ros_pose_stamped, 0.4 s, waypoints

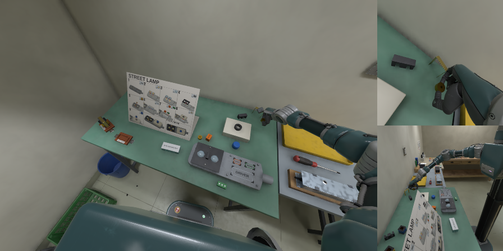R 675 -344 885, 3 -2 -100, 99 -12 3, 10, tips 19 29 107, 18 63 108, 6 44 63, -10 41 57, -22 41 51. Base. Camera 125 9 1510, 56 12 -82, 20 -98 0
pose: {position: {x: 0.6753, y: -0.3445, z: 0.8849}, orientation: {x: 0.749, y: 0.663, z: 0.006, w: 0.015}}
gripper: {position: 0.0101}
thumb: {thumb_x: 0.0185, thumb_y: 0.0286, thumb_z: 0.1069}
index: {index_x: 0.0176, index_y: 0.0632, index_z: 0.1082}
middle: {middle_x: 0.0065, middle_y: 0.0441, middle_z: 0.0634}
ring: {ring_x: -0.0102, ring_y: 0.0413, ring_z: 0.0566}
little: {little_x: -0.0216, little_y: 0.0410, little_z: 0.0514}
base: {forward: 0.0000, left: 0.0000, turn_left: 0.000}

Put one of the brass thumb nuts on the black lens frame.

pose: {position: {x: 0.6174, y: -0.2905, z: 0.9055}, orientation: {x: 0.633, y: 0.774, z: 0.007, w: 0.011}}
gripper: {position: 0.0000}
thumb: {thumb_x: 0.0183, thumb_y: 0.0372, thumb_z: 0.1028}
index: {index_x: 0.0197, index_y: 0.0524, index_z: 0.1028}
middle: {middle_x: 0.0065, middle_y: 0.0450, middle_z: 0.0625}
ring: {ring_x: -0.0103, ring_y: 0.0424, ring_z: 0.0560}
little: {little_x: -0.0212, little_y: 0.0411, little_z: 0.0512}
base: {forward: 0.0000, left: 0.0002, turn_left: -0.001}
